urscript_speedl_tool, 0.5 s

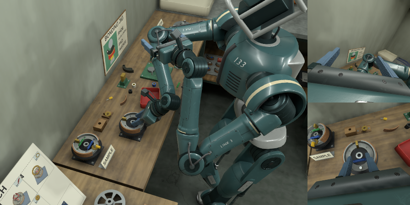R -69 987 907, -66 72 22, 31 0 95, 39. L 23 590 922, -49 7 87, 87 -2 49, 110. Base. Camera 1888, 0 70 72, 100 0 0

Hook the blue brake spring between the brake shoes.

speedl(in_tool([-0.001, 0.000, 0.001, 0.00, 0.00, 0.00]), a=5) # right
rq_move(129) # right
speedl(in_tool([0.000, 0.000, 0.000, 0.00, 0.00, 0.00]), a=5) # left
rq_move(0) # left
set_base([0.000, 0.000, 0.000])
